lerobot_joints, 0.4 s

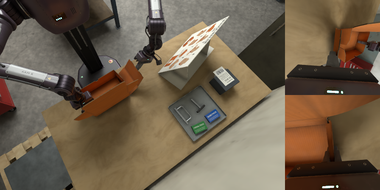R joints 100 31 -117 86 -67 10 145, 532 -165 911, 0 2 -100, 2 -100 -2, 9. L joints 92 58 -100 92 -58 30 132, 524 191 984, 1 -61 -80, 2 -80 61, 0. Torso joints 759. Base. Camera 905 -22 1786, -26 18 -95, 55 84 1
{"right_j1.pos": 99.6, "right_j2.pos": 30.8, "right_j3.pos": -116.8, "right_j4.pos": 86.4, "right_j5.pos": -67.3, "right_j6.pos": 10.1, "right_j7.pos": 144.7, "right_grip.pos": 8, "left_j1.pos": 91.9, "left_j2.pos": 58.5, "left_j3.pos": -99.8, "left_j4.pos": 92.1, "left_j5.pos": -58.0, "left_j6.pos": 30.2, "left_j7.pos": 131.6, "left_grip.pos": 0, "t1.pos": 758.6, "forward.pos": 0.0, "left.pos": 0.0, "turn_left.pos": 0.0}

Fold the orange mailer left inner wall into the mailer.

{"right_j1.pos": 99.5, "right_j2.pos": 29.0, "right_j3.pos": -117.1, "right_j4.pos": 85.5, "right_j5.pos": -68.4, "right_j6.pos": 9.7, "right_j7.pos": 145.5, "right_grip.pos": 4, "left_j1.pos": 95.6, "left_j2.pos": 48.7, "left_j3.pos": -98.7, "left_j4.pos": 94.7, "left_j5.pos": -61.3, "left_j6.pos": 23.1, "left_j7.pos": 143.0, "left_grip.pos": 42, "t1.pos": 758.4, "forward.pos": 0.0, "left.pos": 0.0, "turn_left.pos": 0.0}
